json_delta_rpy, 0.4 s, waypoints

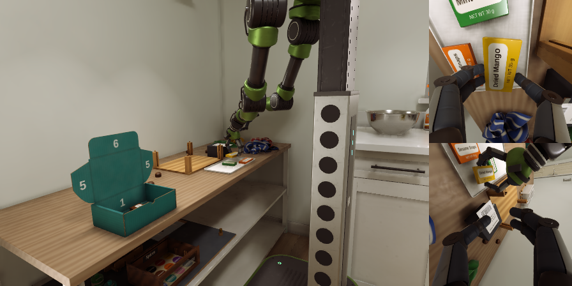R 534 -397 193, 18 82 -54, 14 52 84, 32, tips 0 -25 146, 12 24 147, -12 24 146. L 484 -244 53, -2 -10 -99, 99 -16 0, 47, tips 0 31 145, 12 -34 146, -12 -33 147. Base. Camera -311 1115 407, 56 -81 -18, -82 -56 -3

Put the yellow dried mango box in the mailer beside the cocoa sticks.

{"right": {"position": {"x": -0.8, "y": 0.6, "z": 0.5}, "thumb": {"thumb_x": 0.0, "thumb_y": -0.3, "thumb_z": 0.1}, "index": {"index_x": 0.0, "index_y": 0.0, "index_z": -0.1}, "middle": {"middle_x": 0.0, "middle_y": -0.4, "middle_z": 0.2}}, "left": {"position": {"x": -37.4, "y": 145.8, "z": 62.9}, "rotation": {"roll": 3.3, "pitch": -1.7, "yaw": 11.5}, "grip": 0.26, "thumb": {"thumb_x": 0.0, "thumb_y": -7.6, "thumb_z": -1.5}, "index": {"index_x": 0.0, "index_y": 5.7, "index_z": -0.7}, "middle": {"middle_x": 0.0, "middle_y": 9.6, "middle_z": -1.7}}, "base": {"forward": -0.1, "left": 0.0, "turn_left": 0.0}}
